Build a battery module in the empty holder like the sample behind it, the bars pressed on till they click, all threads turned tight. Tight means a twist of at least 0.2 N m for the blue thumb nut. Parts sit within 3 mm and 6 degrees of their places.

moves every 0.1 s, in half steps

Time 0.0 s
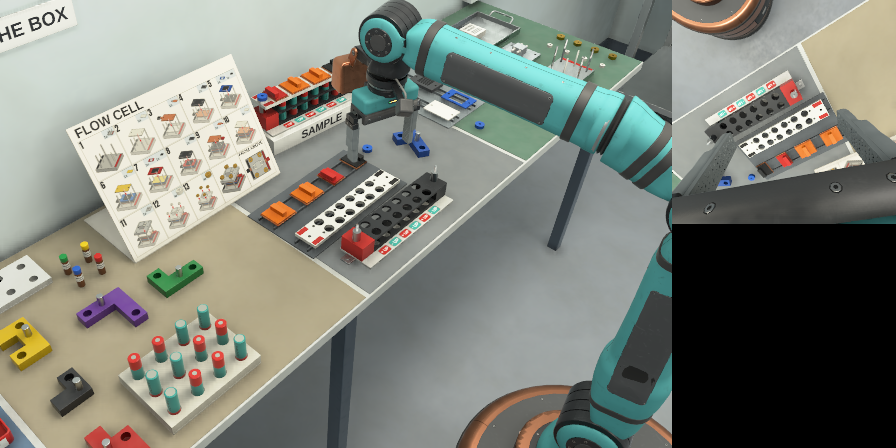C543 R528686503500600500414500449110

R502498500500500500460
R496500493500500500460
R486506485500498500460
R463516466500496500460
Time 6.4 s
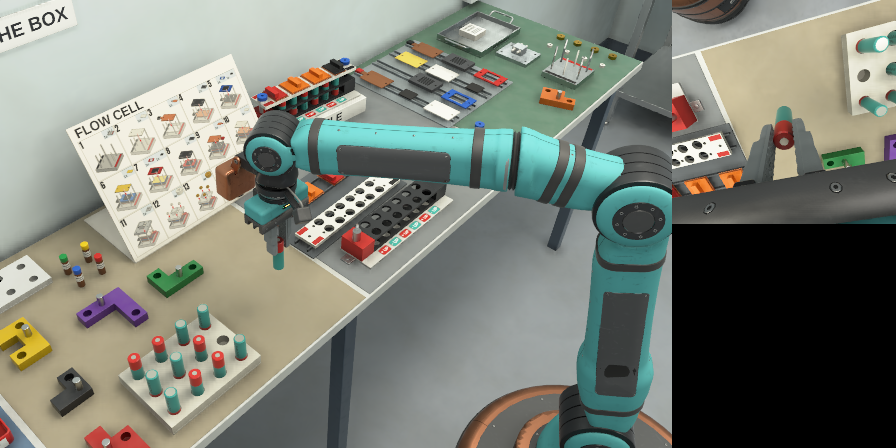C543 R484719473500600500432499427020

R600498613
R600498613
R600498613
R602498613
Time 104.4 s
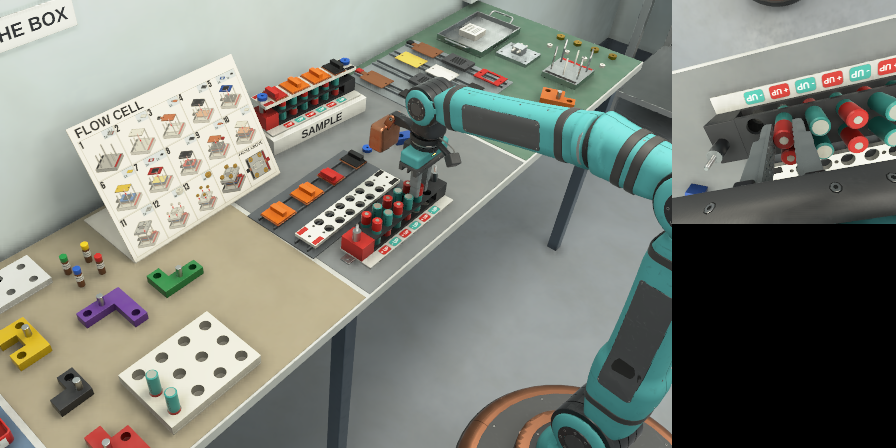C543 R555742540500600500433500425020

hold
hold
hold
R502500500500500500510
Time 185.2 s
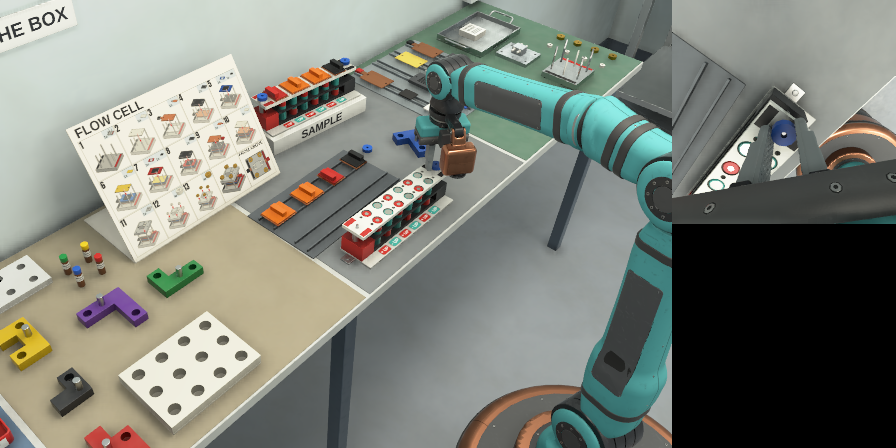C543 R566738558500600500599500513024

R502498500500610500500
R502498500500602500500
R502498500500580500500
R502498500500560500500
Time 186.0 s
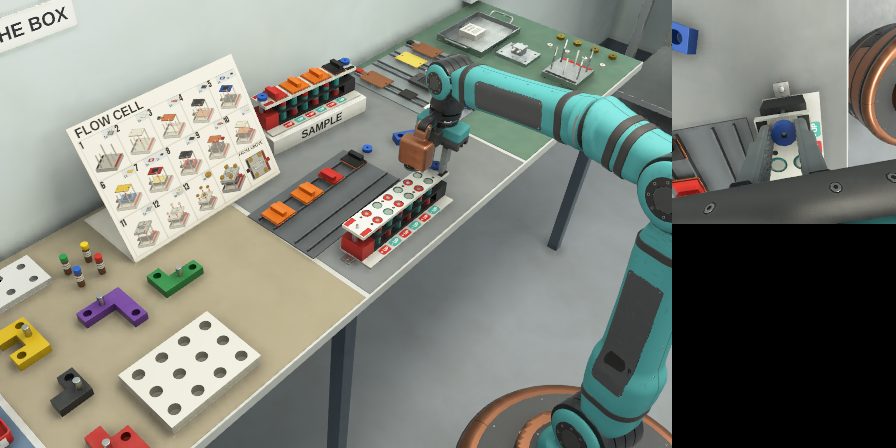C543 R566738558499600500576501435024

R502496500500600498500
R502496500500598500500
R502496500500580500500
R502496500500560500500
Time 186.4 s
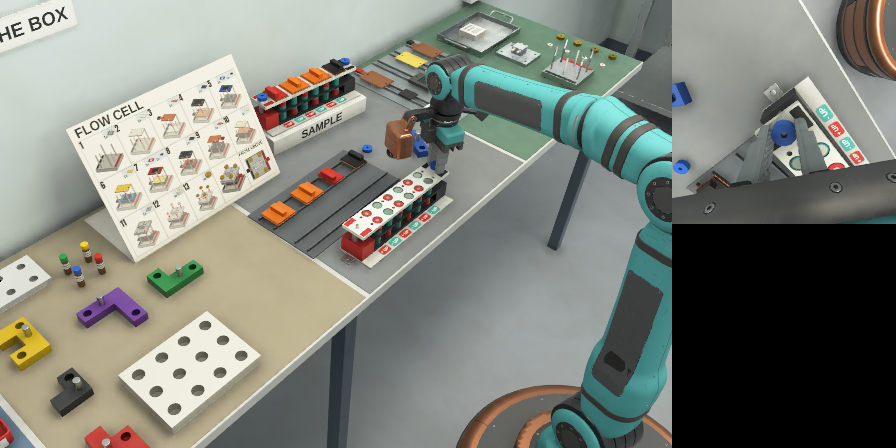C543 R566738558500600500535500406024

R502496500500550500500
R502496500500548500500
R501496498500552500500
R501496498500576500500
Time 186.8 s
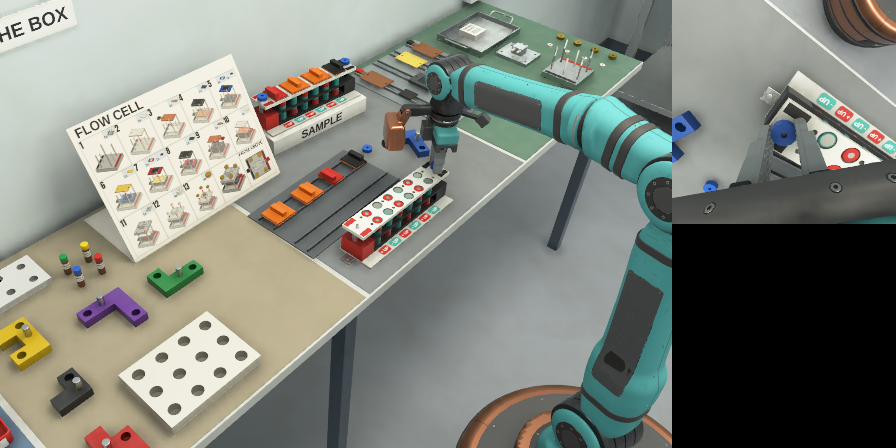C543 R566738558500600500506500400024

R501496498500600500500
R502496500500598500500
R502496500500580500500
R502496500500560500500
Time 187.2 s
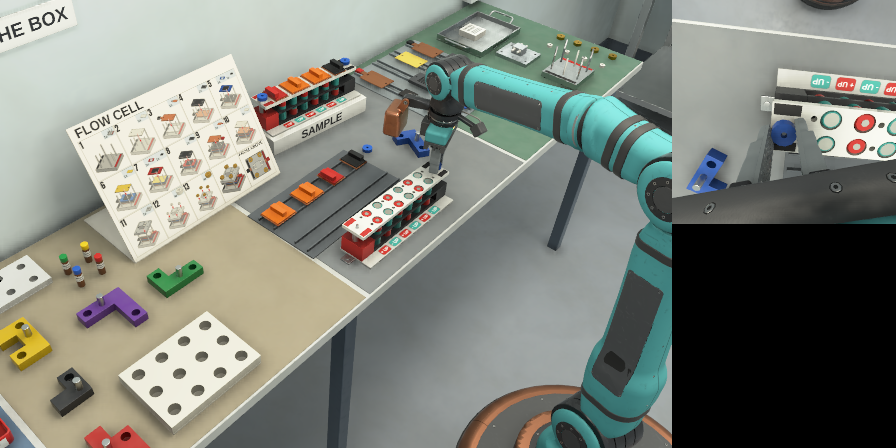C543 R566738558500600500457500410024

R501496498500550500500
R501496498500548500500
R501496498500552500500
R501496498500576500500
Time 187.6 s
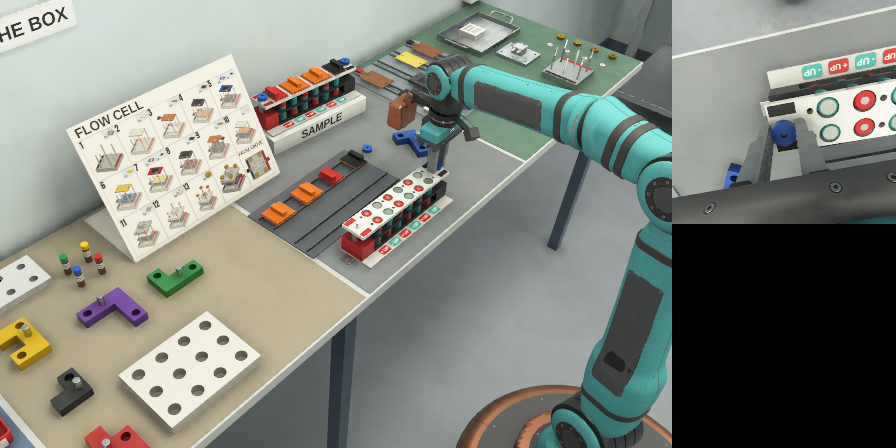C543 R566738558500600500433500426024

R501496498500604500500
R501496498500628500500
R501496498500638500500
R501496498500640500500
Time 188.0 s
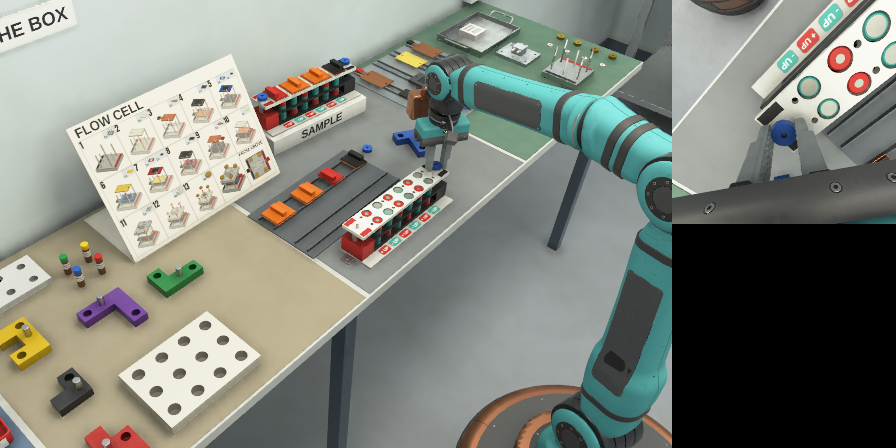C543 R566738558500600500402500481024

R501496498500636500500
R501496498500612500500
R501496498500584500500
R501496498500562500500
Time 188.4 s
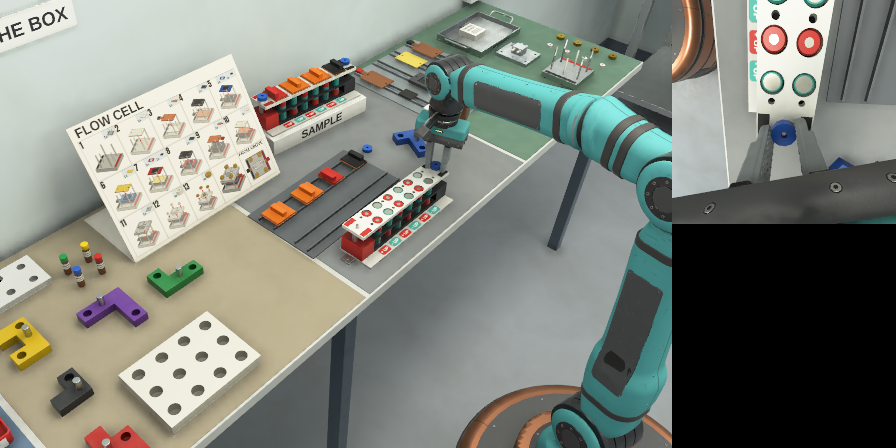C543 R566738558500600500411500546024

R501496498500552500500
R501498498500500500500
hold
hold
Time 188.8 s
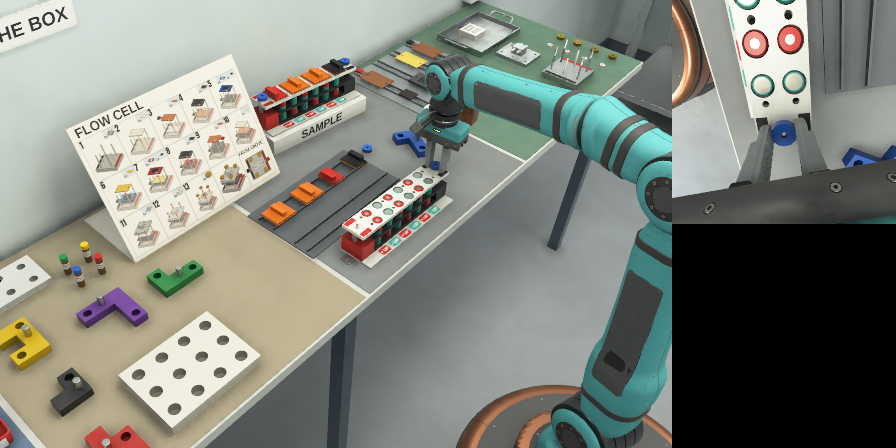C543 R566738558500600500417500556024

hold
hold
R501498498500500500500
R501498498500510500500
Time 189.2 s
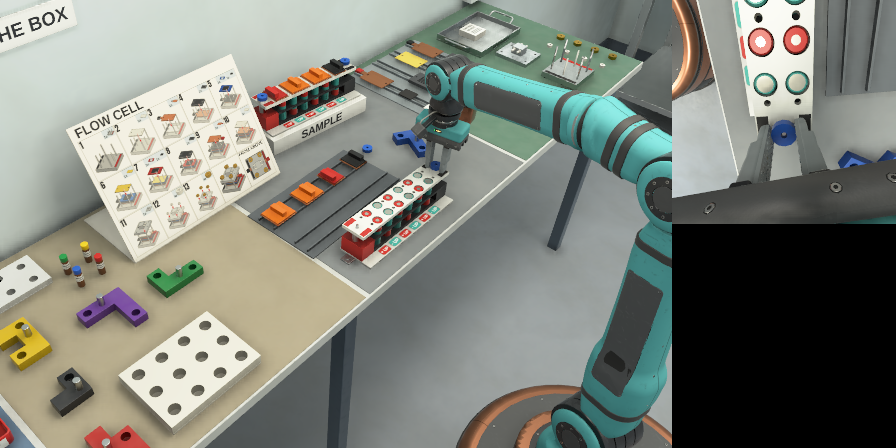C543 R566738558500600500415500553024

R501498498500522500500
R501498498500532500500
R501498498500534500500
R502498500500532500500
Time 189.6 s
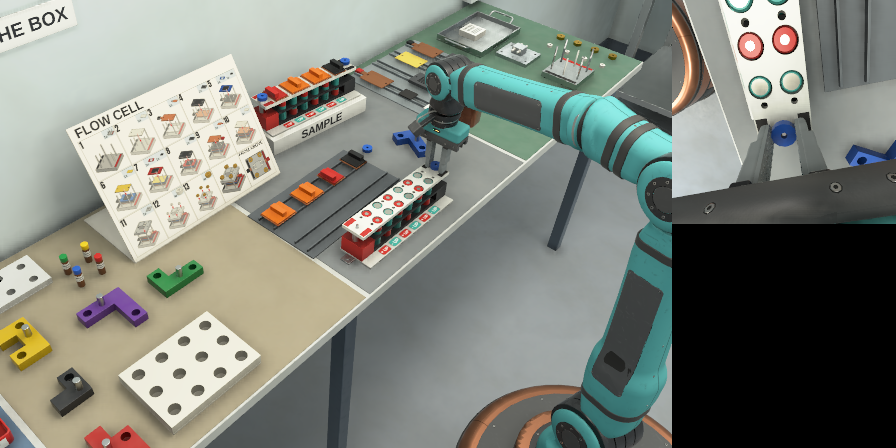C543 R566738558500600500423500564024

R502498500500526500500
R502498500500520500500
R502498500500512500500
hold
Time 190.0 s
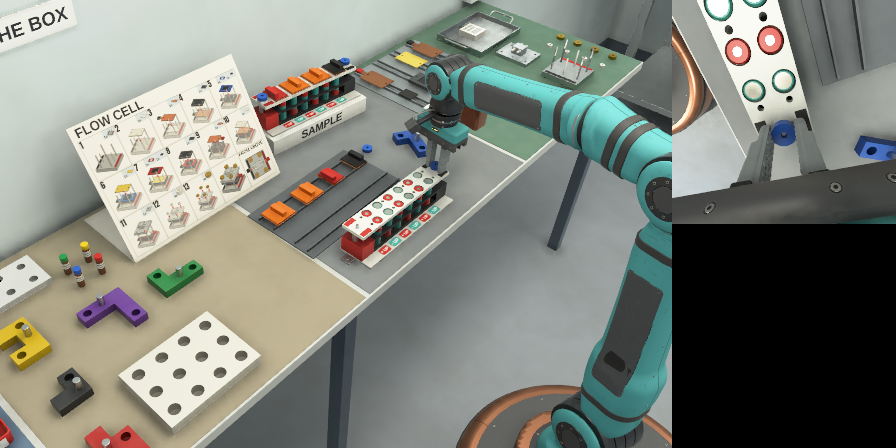C543 R566738558500600500432500573023

hold
R501498498500502500500
hold
hold
hold
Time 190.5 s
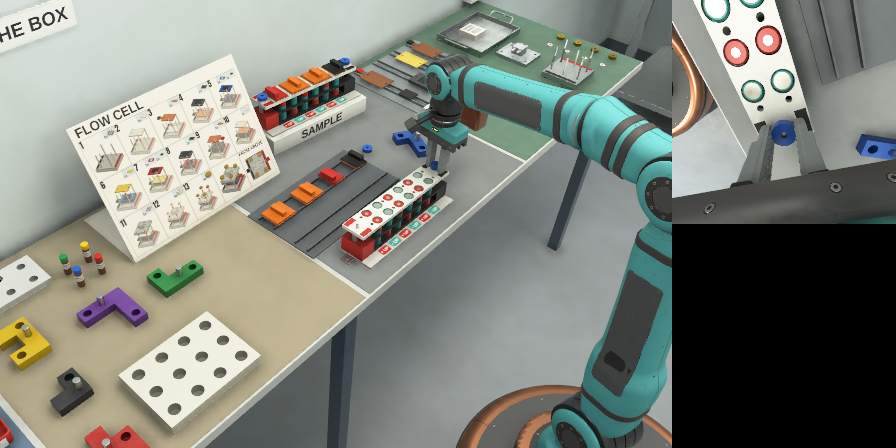C543 R566738558500600500433500574023

R501498498500508500500
R501498498500514500500
R501498498500518500500
R502498500500518500500
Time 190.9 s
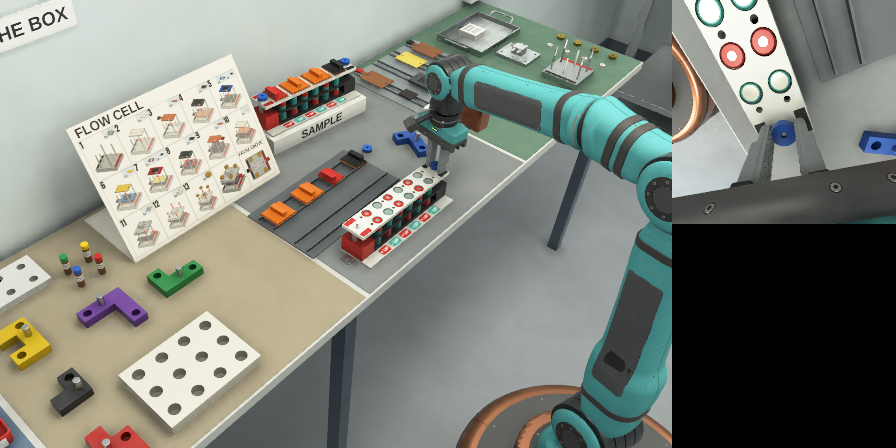C543 R566738558500600500438500578023

R502498500500514500500
R502498500500510500500
hold
hold
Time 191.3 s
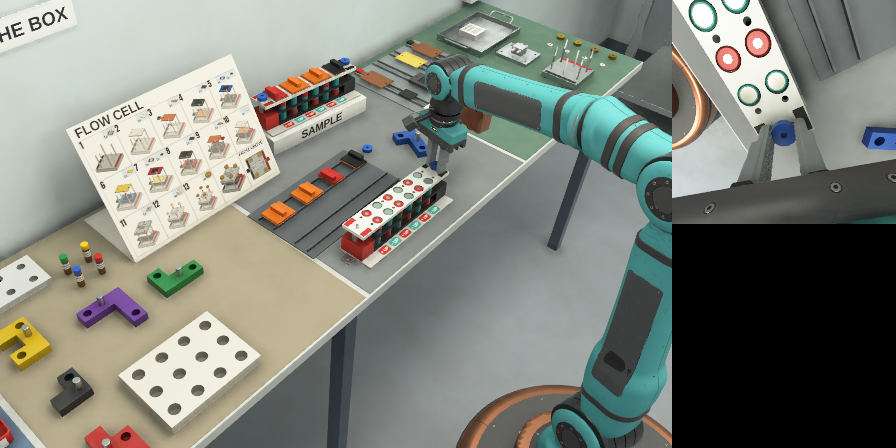C543 R566738558500600500441500581023

hold
R501498498500514500500
R501498498500526500500
R501498498500530500500
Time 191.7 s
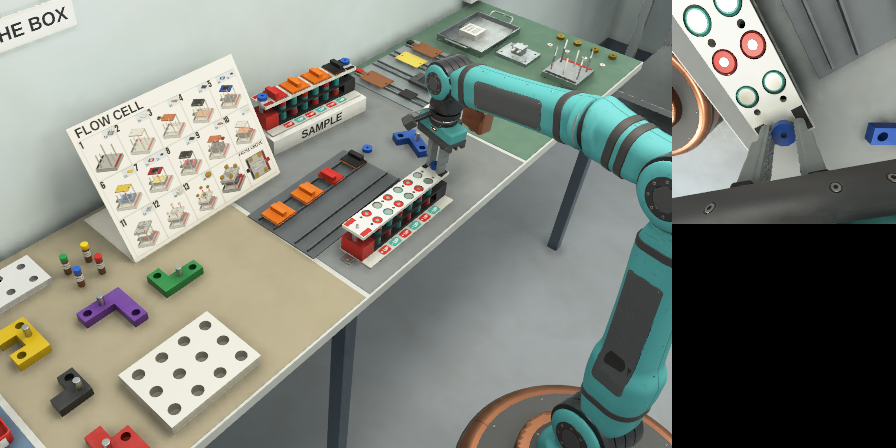C543 R566738558500600500448500585023

R501498498500528500500
R502498500500522500500
R502498500500516500500
hold
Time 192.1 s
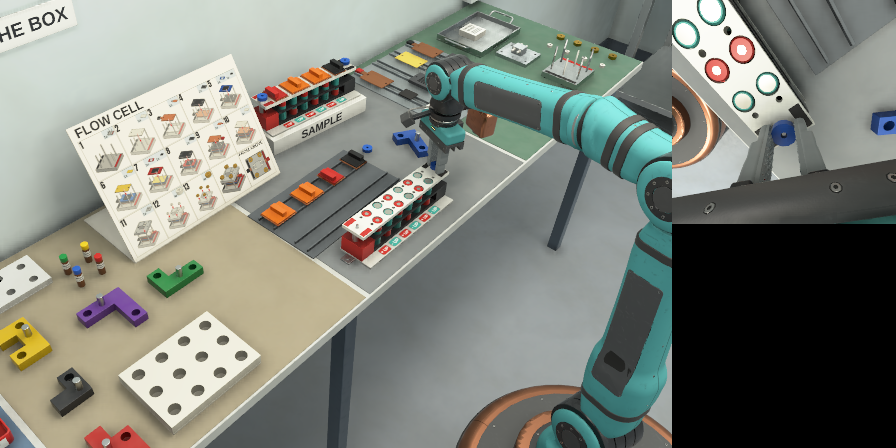C543 R566738558500600500457500590023

hold
hold
hold
R501498498500502500517
hold
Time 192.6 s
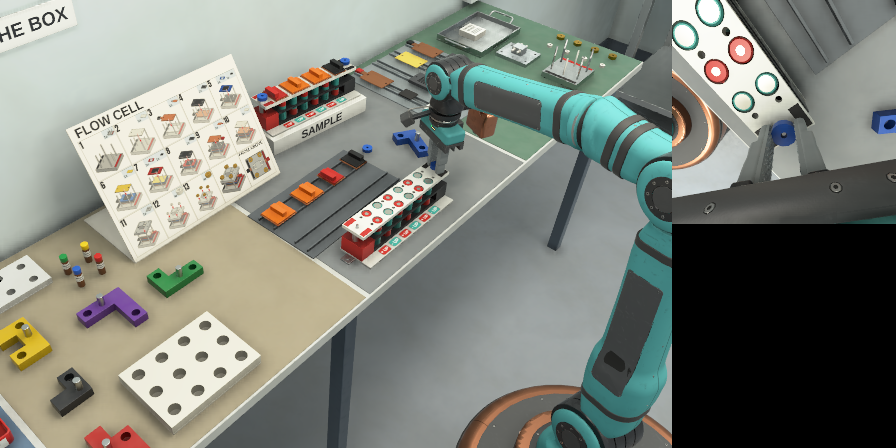C543 R566738558500600500458500591031

hold
hold
R500484500
R500460500
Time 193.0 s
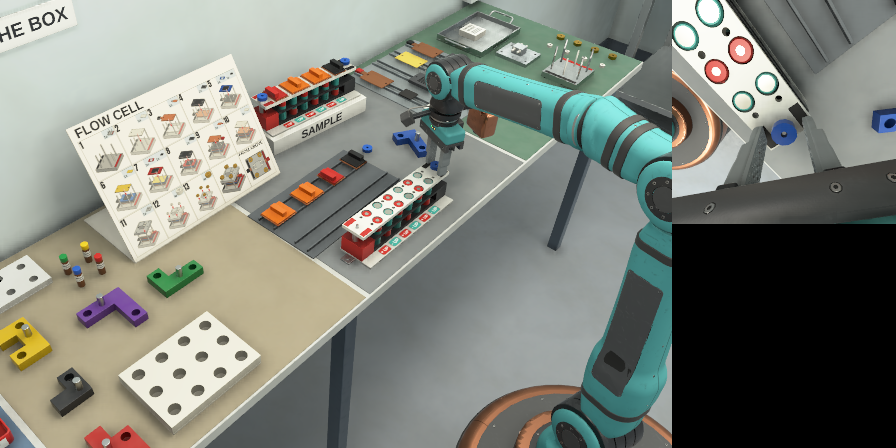C543 R566737558500600500458500591040

R487442514
R463438540
R445450561500494500500
R440470566500480500500
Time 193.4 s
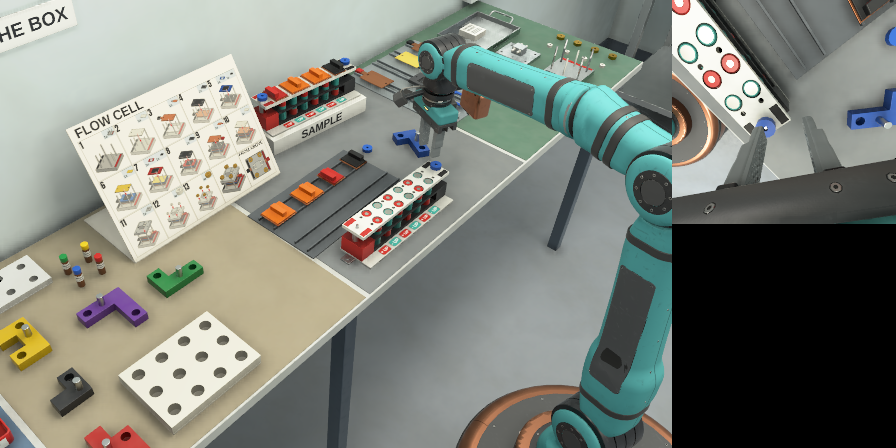C543 R561728564500600500457500590040

R446484559500466500500
R451492551500456500500
R446494557500452500500
R437496569500452500500
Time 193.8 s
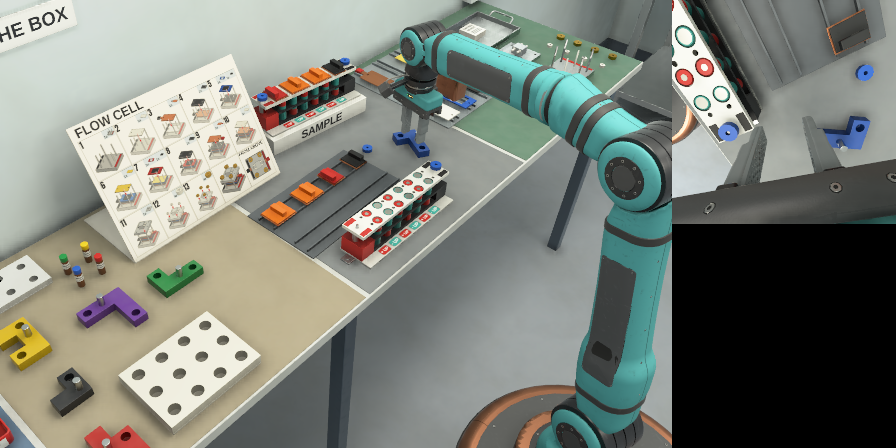C543 R552727574500600500437501578040

R427500582500452500500
R423502587500452500500
R425504582502450501500
R434508574500450502500
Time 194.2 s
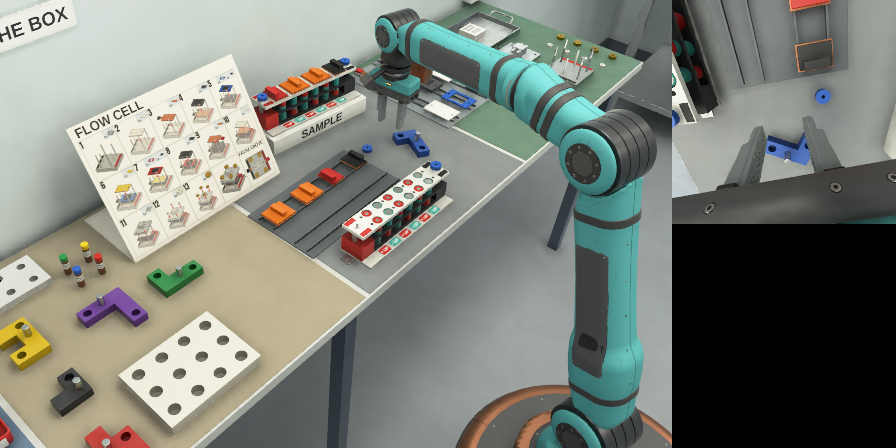C543 R540728588501600500418501557040

R440522564500458502500
R445548561500472500500
R456572548
R474582529
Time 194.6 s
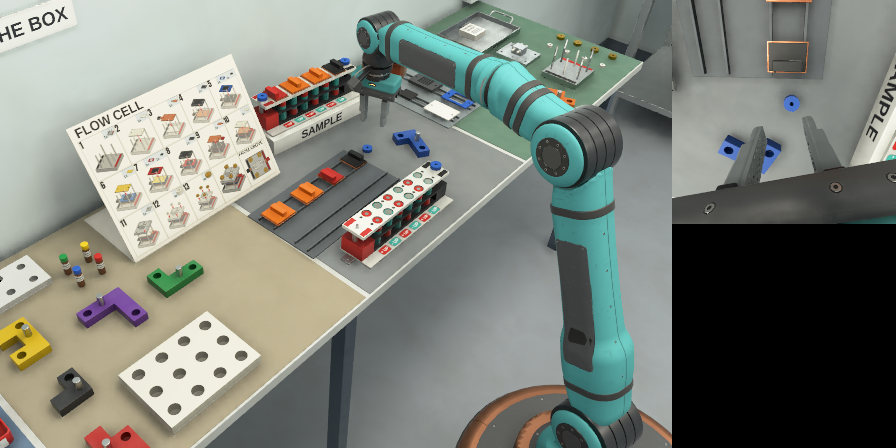C543 R532734597501600499410501544040

R488570511
R499546502
R502526500
R502512500
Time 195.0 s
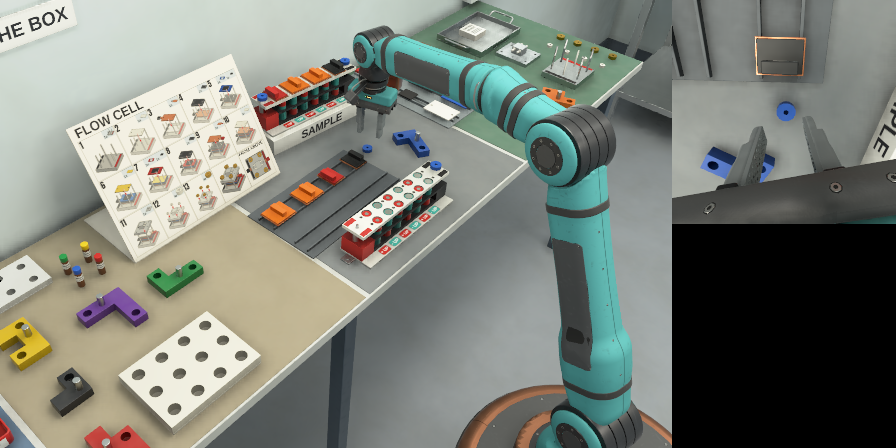C543 R530744598501600500410501543040

hold
hold
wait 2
R500502498500504502500
R500510498500512502500
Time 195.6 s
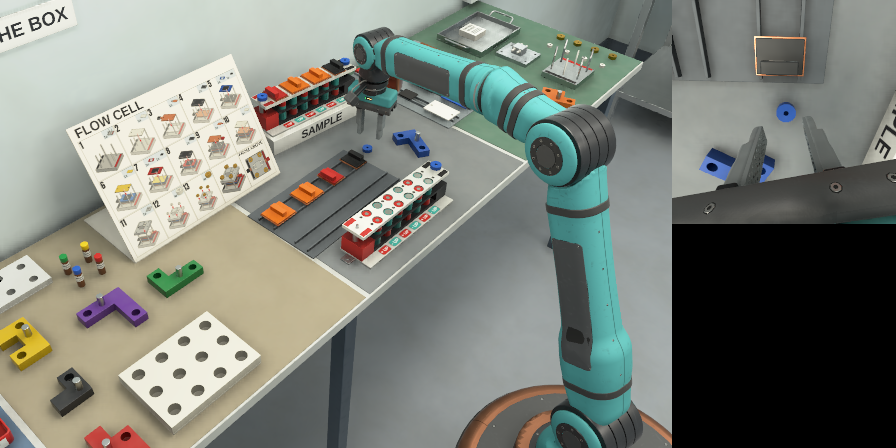C543 R530744598501600500410501544040

R498524499500524502500
R498534499500532500500
R498542499500534500500
R498542499500528500500
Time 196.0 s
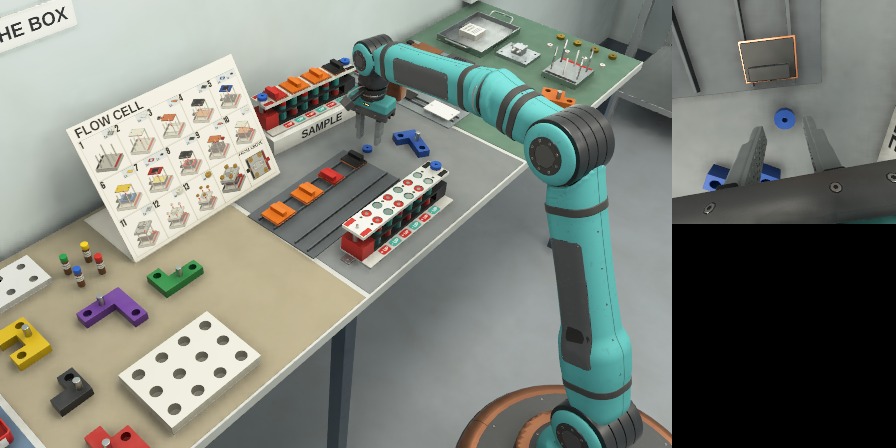C543 R530749598500600500416500555040

R500540498500518502500
R500536498
R500524500
hold
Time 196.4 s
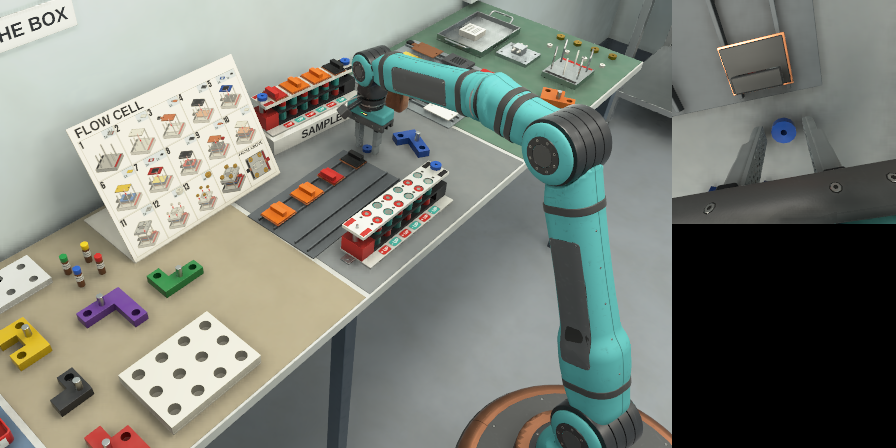C543 R529756598499600500423500563040

hold
hold
hold
R501496498502500500474
hold
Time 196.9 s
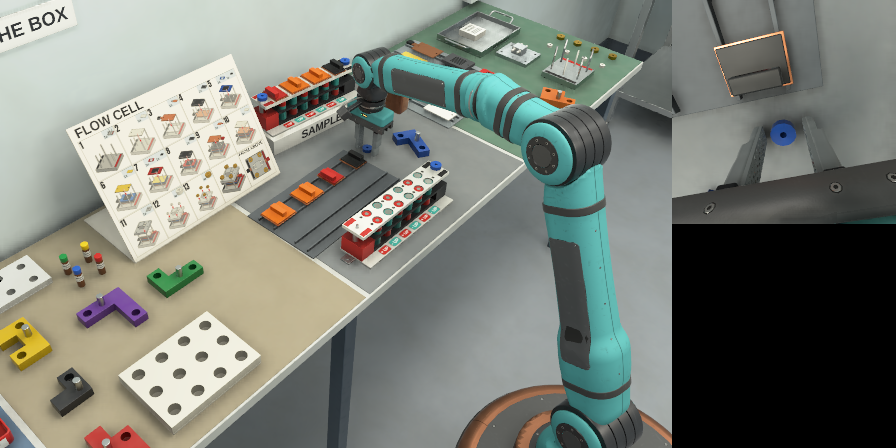C543 R529757598499600500423500563032

hold
R502498500500500500500
R502486500
R502466500
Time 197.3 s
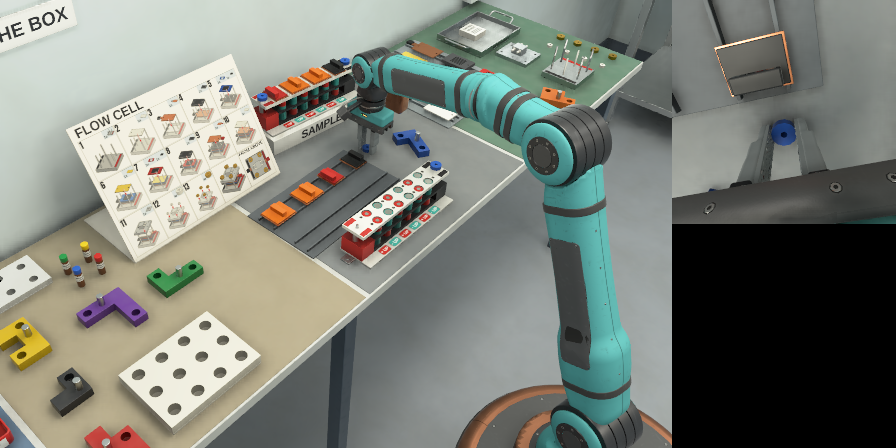C543 R529756598500600500423500563024

R501432496
R500398490
R498376476
R497370453
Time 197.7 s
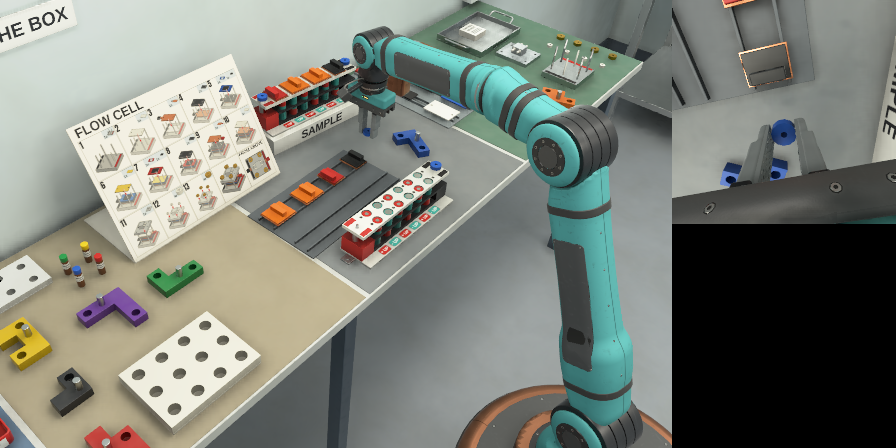C543 R529743597500600501423499563024

R496386435500496500500
R495416429500486500500
R497452437498474500500
R497476453498462499500
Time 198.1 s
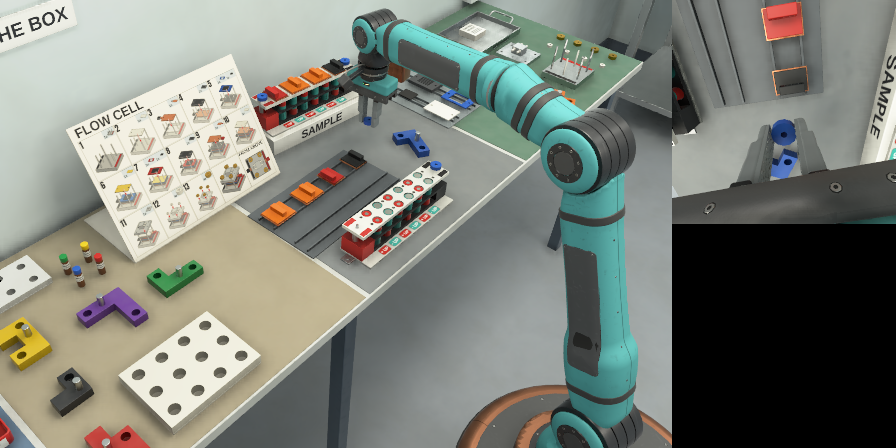C543 R528728586500600501417499556024

R498490467498454499500
R500492475500450500500
R499496471500450500500
R499496463500450502500
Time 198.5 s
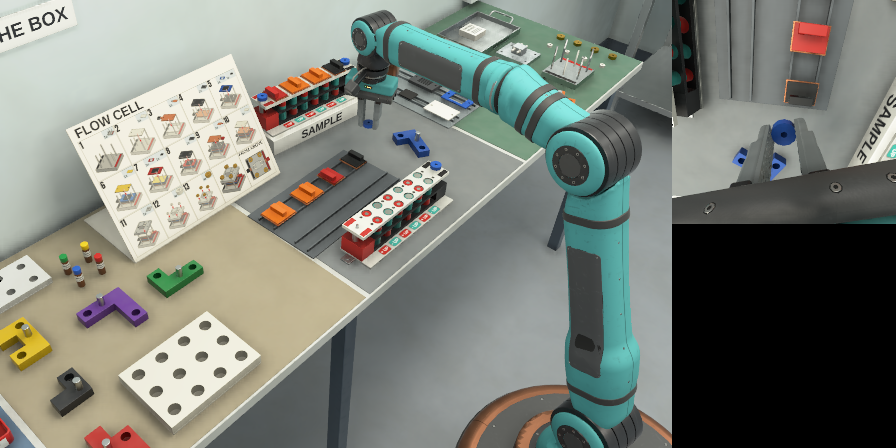C543 R528727581500600500405500532024

R496498451500450500500
R496496441500448500500
R496496435500448500500
R495498431500448500500
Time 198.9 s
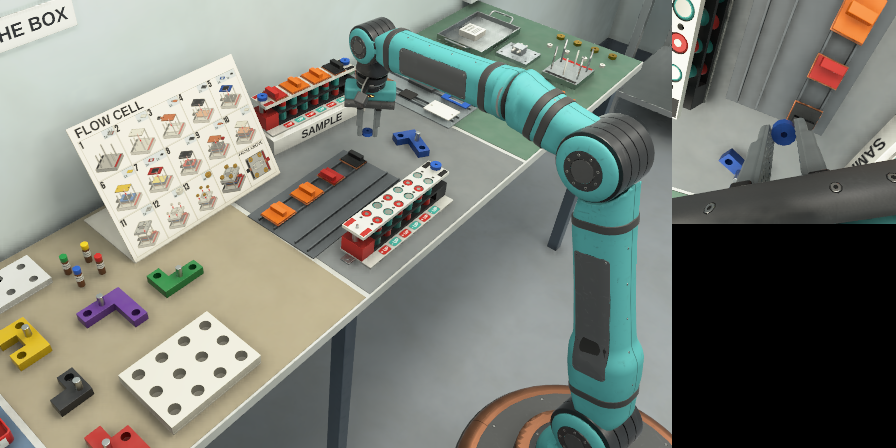C543 R527727572500600500400500503024

R495498429500450500500
R495498429500450500500
R497498429500450500500
R495496429500448502500
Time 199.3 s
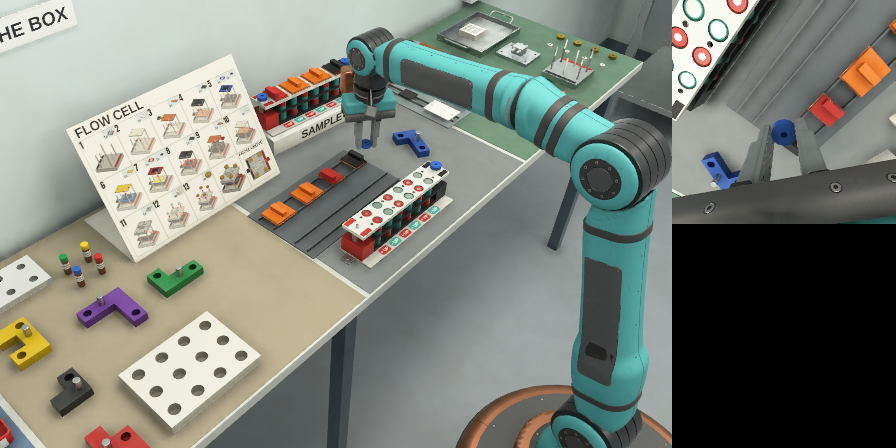C543 R526727561501600500403501474024

R497496429498448500500
R494496427498448500500
R496498427498450500500
R495498429500450500500
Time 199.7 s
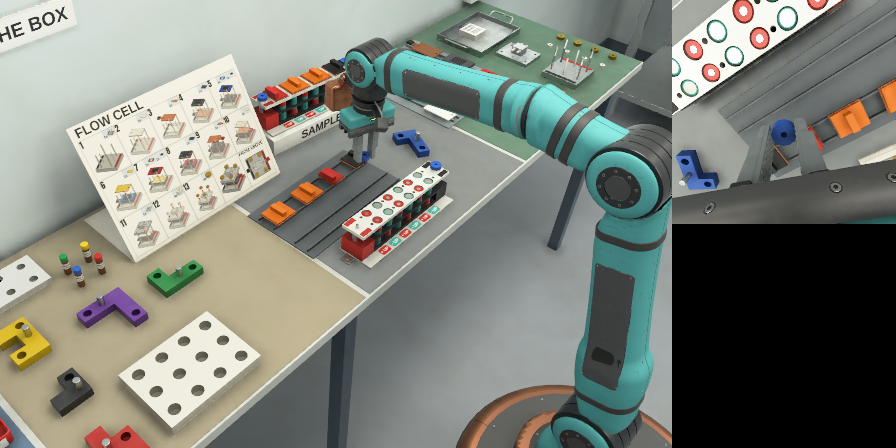C543 R524727549500600500415500447024

R497498429500450500500
R495496429500450500500
R495498429498448500500
R495496429498448500500
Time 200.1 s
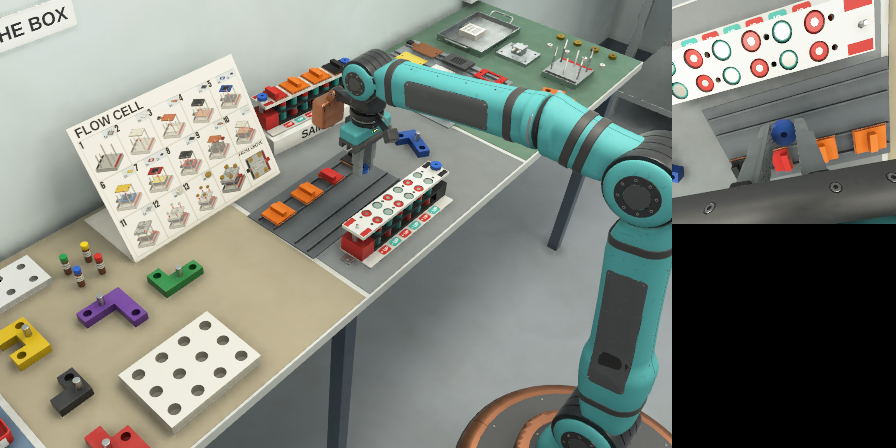C543 R523727538501600500434501425024

R497498429498448500500
R497498429500450500500
R496496433500450502500
R496498441500450502500
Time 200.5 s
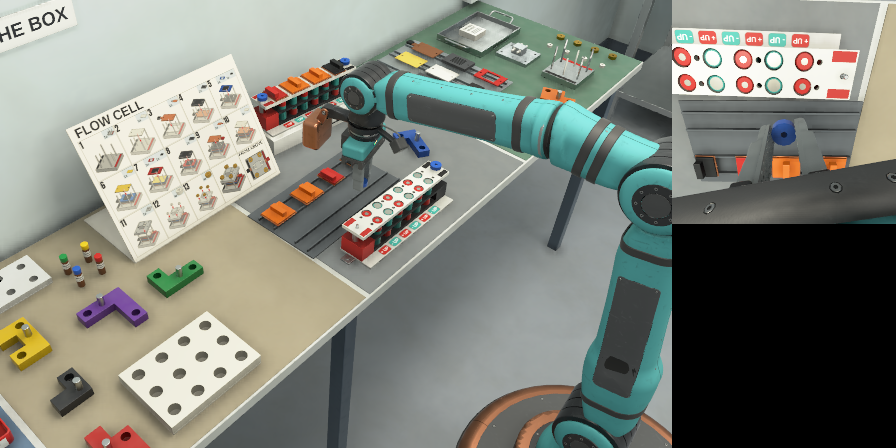C543 R522727527500600500458501409024

R497498453498450500500
R500498465498450500500
R502498473500450500500
R501498477500448500500
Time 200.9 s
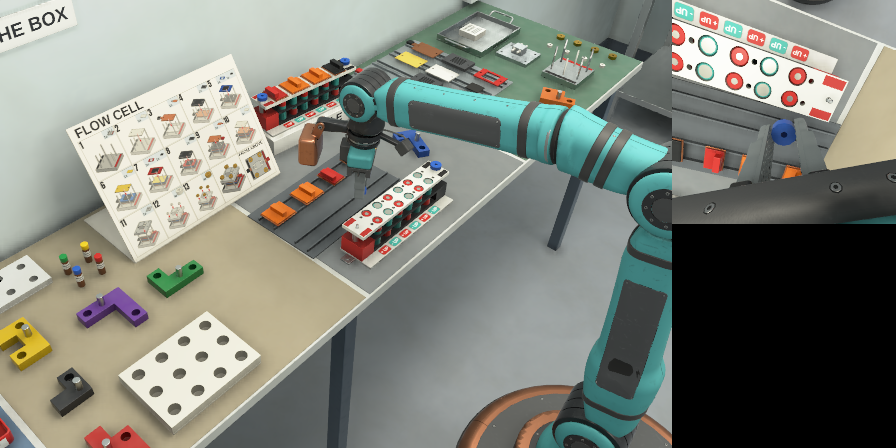C543 R522727522500600500482500402024

R500500467500454500500
R498504449500462500500
R496514433500474500500
R496526425
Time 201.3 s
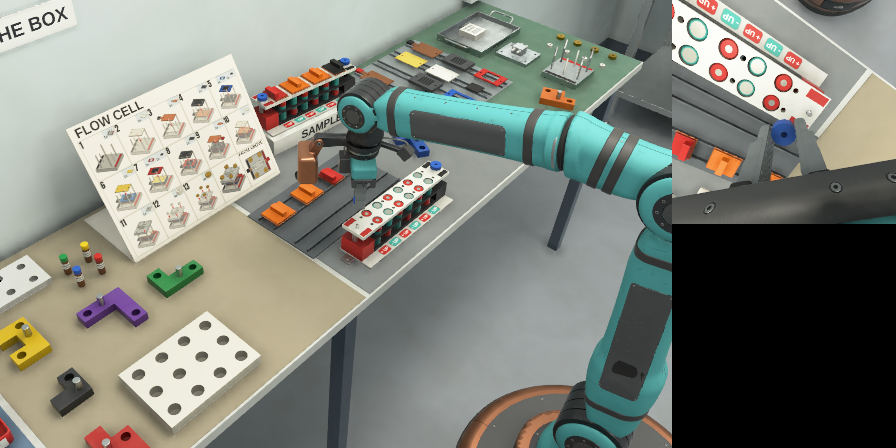C543 R521729513500600501506501400024

R497534437498494500500
R498530459498498500500
R502520481
hold
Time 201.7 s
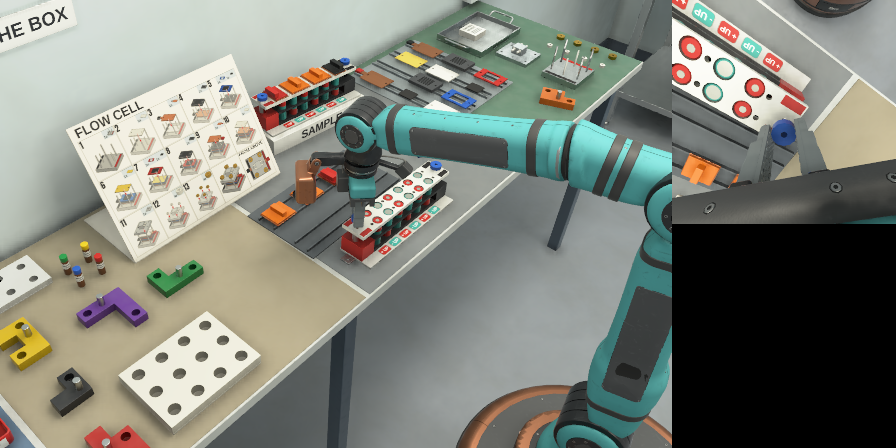C543 R520734507500600500508500400024

hold
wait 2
R502502500
R502506500
R502508500
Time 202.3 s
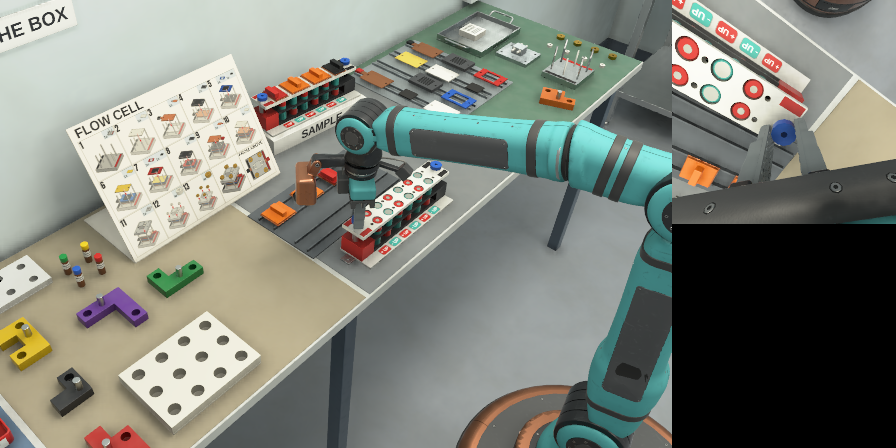C543 R520734506500600500508500400024

R502508500
R502508500
R502510500
hold
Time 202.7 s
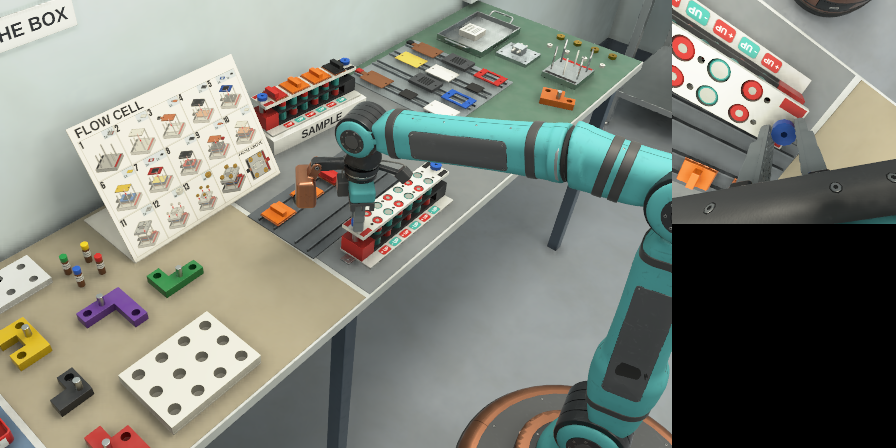C543 R520736506500600500508500400024

hold
hold
R502500500500544500500
R502500500500588500500
